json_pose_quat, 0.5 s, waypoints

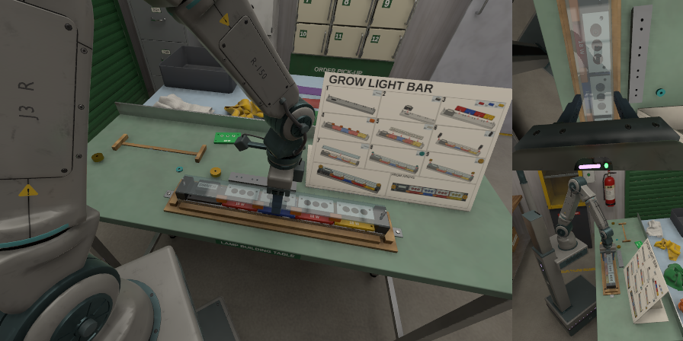R 158 -385 61, 0 0 -100, 77 -63 0, 60. Base. Camera -132 -162 509, 62 -35 -71, -48 -88 1
{"arm": {"position": [0.158, -0.385, 0.061], "rotation": [0.002, -0.904, -0.428, 0.000], "gripper": 0.060}, "base": [0.000, 0.000, 0.000]}

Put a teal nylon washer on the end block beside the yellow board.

{"arm": {"position": [0.158, -0.385, 0.071], "gripper": 0.068}}
